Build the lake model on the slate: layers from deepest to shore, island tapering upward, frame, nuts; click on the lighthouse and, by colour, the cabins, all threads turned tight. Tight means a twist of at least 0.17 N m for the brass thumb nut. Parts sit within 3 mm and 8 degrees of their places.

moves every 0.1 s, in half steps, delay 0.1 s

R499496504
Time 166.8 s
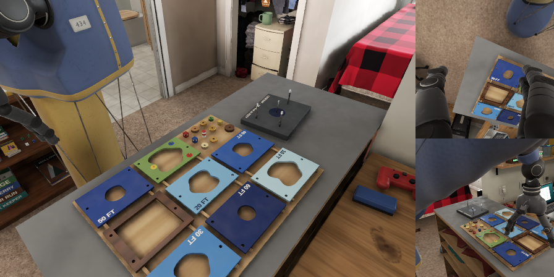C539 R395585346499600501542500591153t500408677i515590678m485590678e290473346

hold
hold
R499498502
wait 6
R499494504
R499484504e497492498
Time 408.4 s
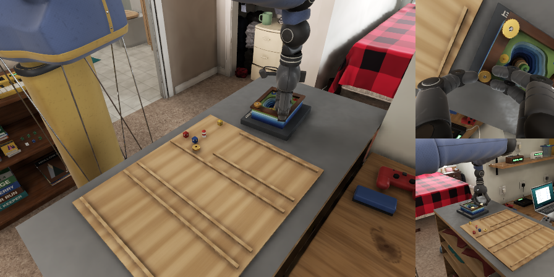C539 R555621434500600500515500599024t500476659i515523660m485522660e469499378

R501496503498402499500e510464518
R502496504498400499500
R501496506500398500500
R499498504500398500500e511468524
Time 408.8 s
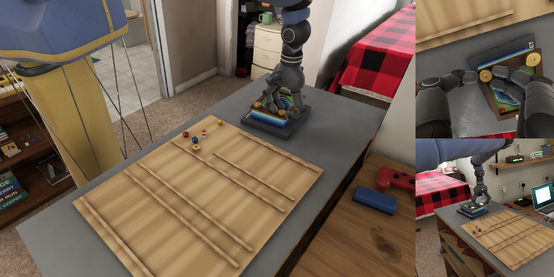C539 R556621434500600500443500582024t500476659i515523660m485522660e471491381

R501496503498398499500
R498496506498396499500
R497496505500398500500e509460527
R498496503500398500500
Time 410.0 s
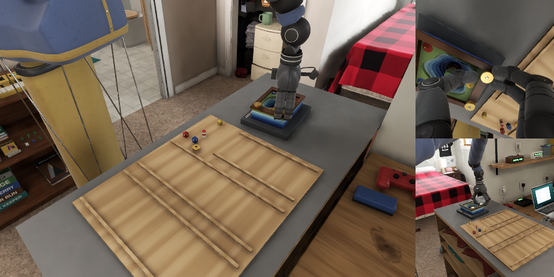C539 R555621435500600500487500401024t500476659i515523660m485522660e475463401

R498496503500404500500e505490525
R498496503500406500500e502504504
R497498501500428500500t500505500i500495500m500495500e501508496
R499498502500466500500m500499500
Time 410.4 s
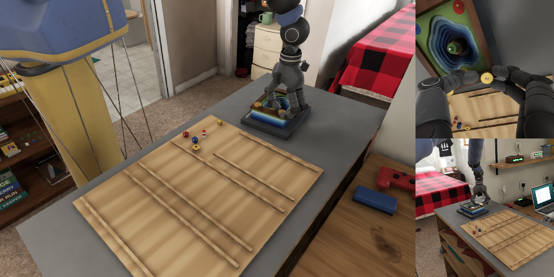C539 R555621435499600500557500418024t500476659i515523660m485522660e476458408

Ri500495500
Rt500503500i500495500
Rt500503500i500495500m500501500
R499498502t500504500i500495500
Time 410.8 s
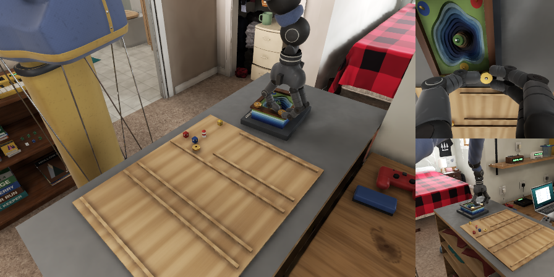C539 R555621434499600500569500428016t500481659i515517660m485521660e476458408

R499498502t500500499i500499499m500498499
Rt500502497i500497498m500495498
Rt500504496i500496497m500494497
Rm500495498
Rt500505498i500496498m500495499
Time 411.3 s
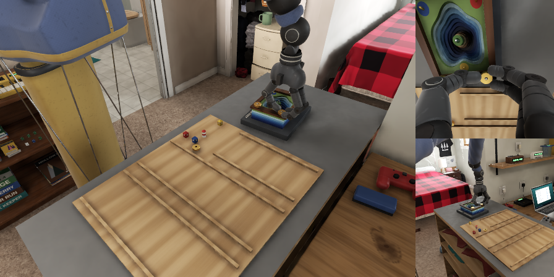C539 R555621434499600500569501427012t500483658i515514659m485520660e476458407

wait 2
Rm500495498
hold
R499498504501522498500t500507496i500494497m500492496e498532467
R499498504501562498500t500510494i500491496m500490495e489580414
R499498502500588500500t500511494m500489495e487606403
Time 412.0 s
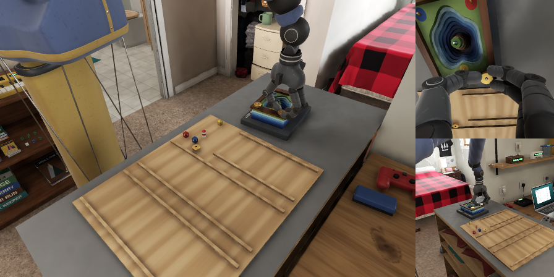C539 R555621435500600500558500419011t500484658i515513659m485520660e476460405

R498498499499596502500t500512493i500491495m500487493e489604426
R499498502499598502500t500513492i500490495m500486493
R498498503499600502500t500514491i500490494m500486493
R496498502500598500500t500515491i500489494m500485493
